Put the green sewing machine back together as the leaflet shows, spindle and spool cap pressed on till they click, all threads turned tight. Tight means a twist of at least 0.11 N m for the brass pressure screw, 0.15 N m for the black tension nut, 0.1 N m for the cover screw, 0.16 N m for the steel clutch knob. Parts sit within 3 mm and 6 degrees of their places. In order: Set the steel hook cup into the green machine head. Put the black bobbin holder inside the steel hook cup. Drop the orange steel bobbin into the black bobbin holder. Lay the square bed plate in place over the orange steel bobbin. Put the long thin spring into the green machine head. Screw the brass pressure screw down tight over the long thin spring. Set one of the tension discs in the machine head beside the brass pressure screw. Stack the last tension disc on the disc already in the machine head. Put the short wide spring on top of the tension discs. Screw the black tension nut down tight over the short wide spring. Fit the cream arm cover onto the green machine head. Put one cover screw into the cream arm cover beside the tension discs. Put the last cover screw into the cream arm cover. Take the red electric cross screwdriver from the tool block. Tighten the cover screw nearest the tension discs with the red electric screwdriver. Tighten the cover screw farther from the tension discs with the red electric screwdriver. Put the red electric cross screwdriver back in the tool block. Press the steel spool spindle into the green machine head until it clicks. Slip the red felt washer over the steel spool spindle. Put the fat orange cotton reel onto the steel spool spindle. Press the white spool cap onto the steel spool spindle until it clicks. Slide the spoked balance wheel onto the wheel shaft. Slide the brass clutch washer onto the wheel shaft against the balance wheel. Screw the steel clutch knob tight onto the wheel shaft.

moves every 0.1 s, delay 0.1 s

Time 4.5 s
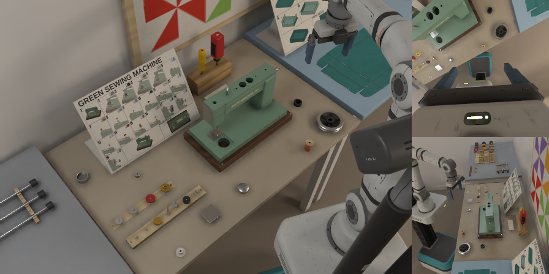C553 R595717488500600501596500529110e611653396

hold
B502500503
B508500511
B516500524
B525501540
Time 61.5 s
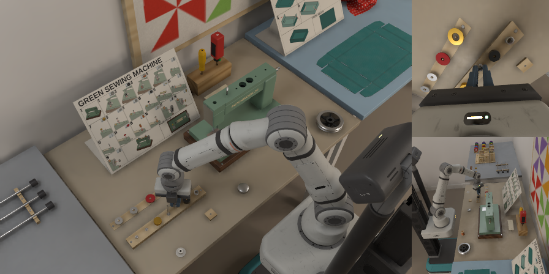C553 R478819420500600500600500491010e554708411

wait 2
R500490500
R500481501500499500500
R501476503500498501500
R503477508500495500500
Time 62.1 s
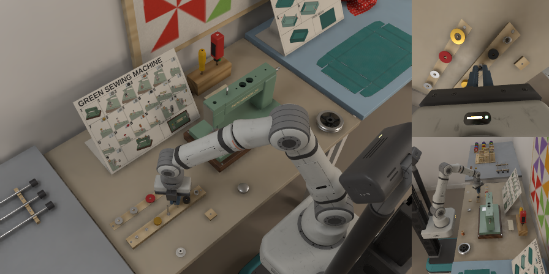C553 R479815420500600500600500492009e555707411

R509471520500491500500
R515464532500488500500
R519459541500487500500
R520459543500486499500
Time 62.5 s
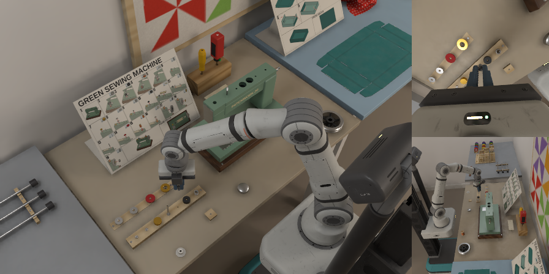C553 R483802429499600500600501505009e563703413

R519459543500486499500
R519457543500486500500
R519456542500486500500
R519456542501486500500
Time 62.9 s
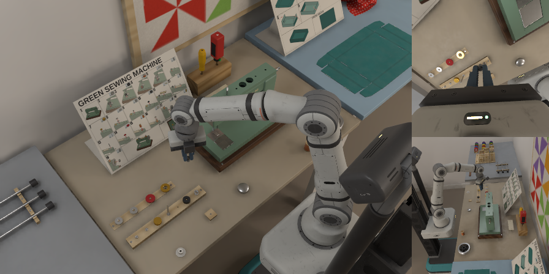C553 R491785447499600499597501525009e573699416

R519456542501486499500
R520458542500486499500
R521462544500486500500
R522468546500486500500
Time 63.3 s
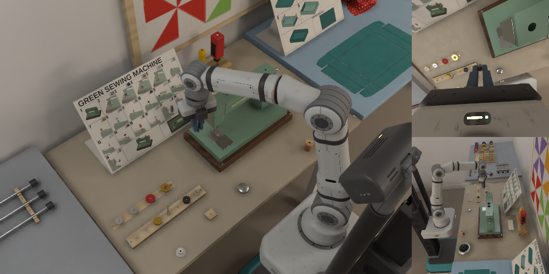C553 R499768464500600499590500544009e579698419

R524477548501486500500
R524487547500486499500
R521496538500489500500
R515503528500492500500
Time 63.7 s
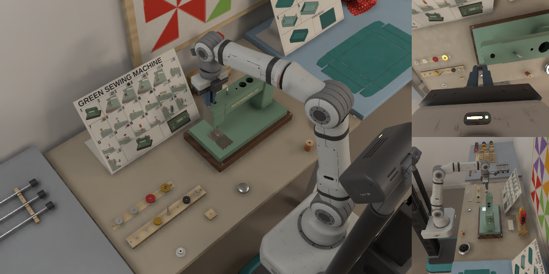C553 R509759483500600499580501560009e581698424

R509506516501495500500
R505505509501497499500
R502502503
hold
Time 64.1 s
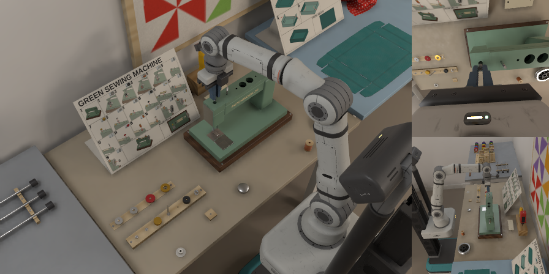C553 R512761489500600500576500565009e581699427

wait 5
R500501500
R501503499
R501505499
R501505499
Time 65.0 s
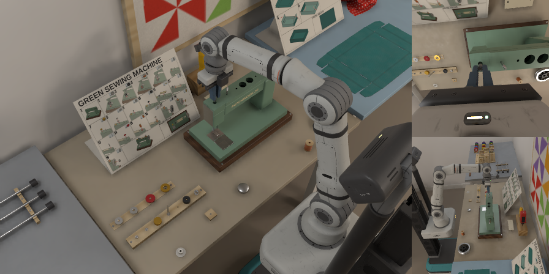C553 R512762489500600500576500565009e581699427

R500505500
R500506500
R500506500
R500505500
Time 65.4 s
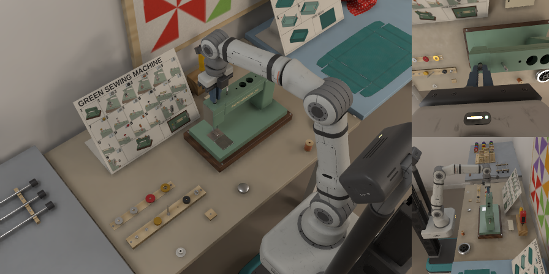C553 R512764489500600500576500565009e581699427

R500504500
R500504500
R500505500
R500505500
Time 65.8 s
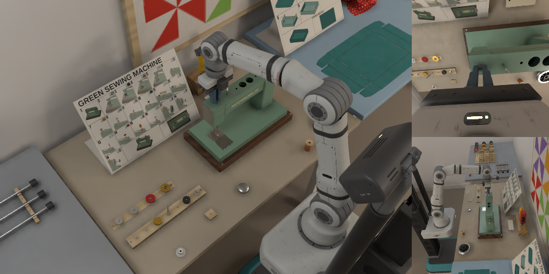C553 R512766489500600500576500565009e580699427

R500505500
R500503500
R500502500
hold
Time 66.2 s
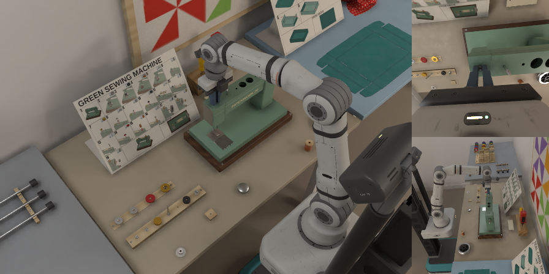C553 R512768489500600500576500565009e580699427

hold
hold
R500500500500500500510
hold
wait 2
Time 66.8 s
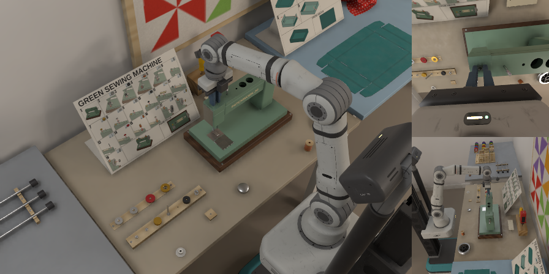C553 R512768489500600500576500565016e580699427

hold
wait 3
R500494500500500501520
R500489499
R500488499500499500500
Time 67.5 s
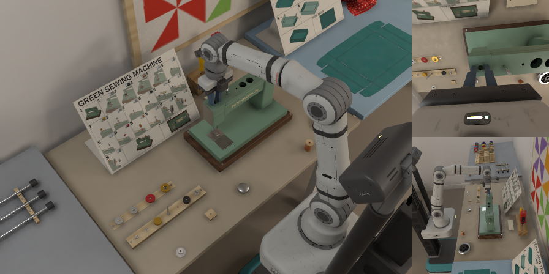C553 R512767489500600500576500565019e580699427

R498491496500497499500
R492493488500494500500
R485493477500490500500
R476496464500485500500
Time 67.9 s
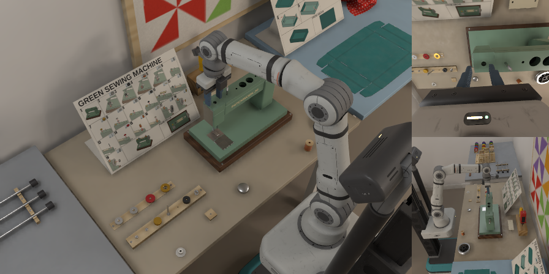C553 R510763486500600500572500570039e581699426

R469502456500482500500
R466508450500481500500
R467513449499481500500
R467518450499481500500
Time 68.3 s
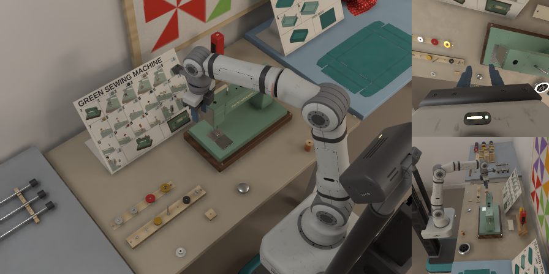C553 R498764468500600501552499585039e578699422

R468522451499481500500
R469525452500482501500
R469528453500482501500
R470531454499482500500
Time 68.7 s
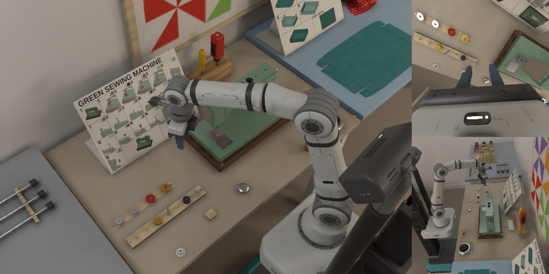C553 R485773448500600501529499596039e572700418

R471533455499483500500
R472535456499483501500
R472535456500483501500
R471536457500483500500
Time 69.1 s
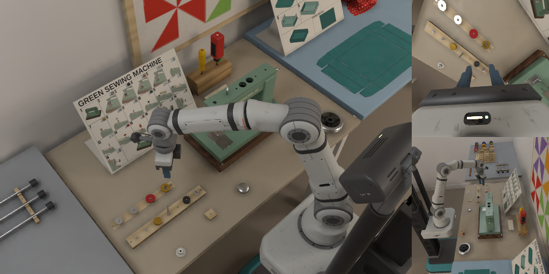C553 R473787430500600500504500600039e562703414

R471536457500483500500
R472536457499483501500
R473534458499484501500
R477530464499486501500
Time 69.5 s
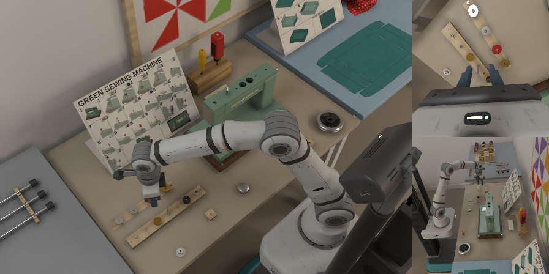C553 R461802412500600500480500598039e550710409

R482523473500489500500
R489515483500493500500
R494508490500496500500
R498504496
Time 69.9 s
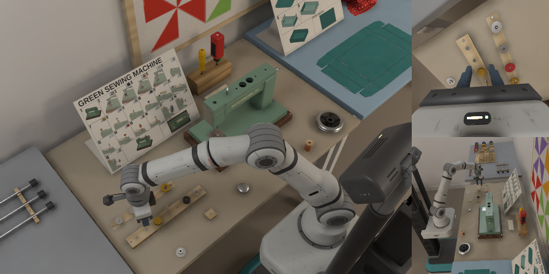C553 R455810402501600500467500594039e541716404

hold
hold
hold
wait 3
R505503502
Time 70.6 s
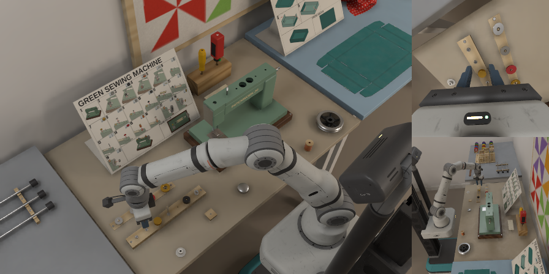C553 R455811401500600500466500594039e540717404

R510508504
R517513507
R521517508
R519520507
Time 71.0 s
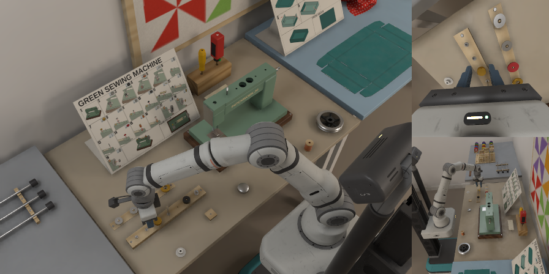C553 R459815403500600500466500594039e542716404

R514520505
R508516503
R504509502
hold
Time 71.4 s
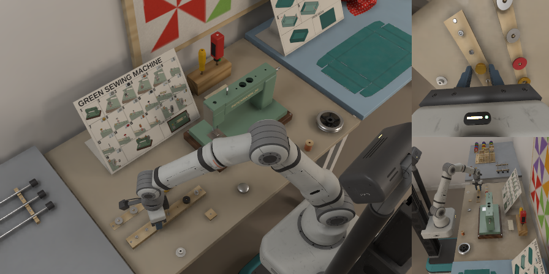C553 R464822405500600500466500594039e543715405

R500501500
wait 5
R500500500500500501461
hold
hold
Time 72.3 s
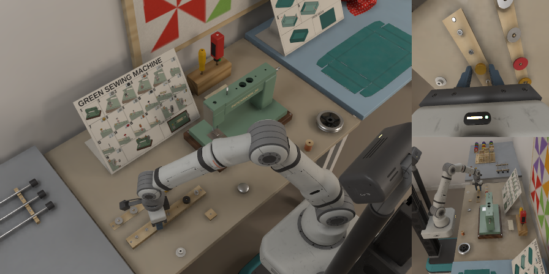C553 R464823405500600500466500594039e543715405

hold
hold
hold
hold
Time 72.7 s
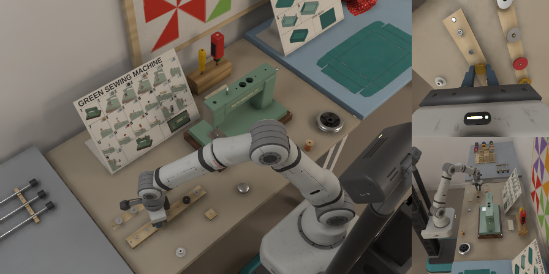C553 R464822405499600500466500594025e543715405

hold
R500490500
R500479500500501499500
R499467503500505500500
R499462507500511500500
R500455517500515500500
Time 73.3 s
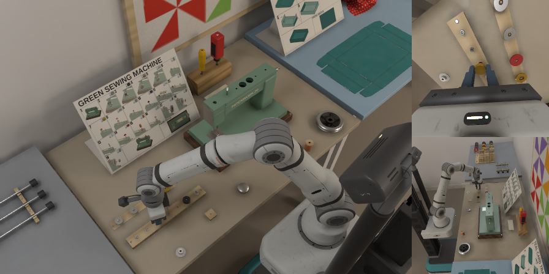C553 R464815405500600500469500595025e546713406

R502451526500518500500
R507452536500519500500
R513456542500519500500
R520461546500518499500
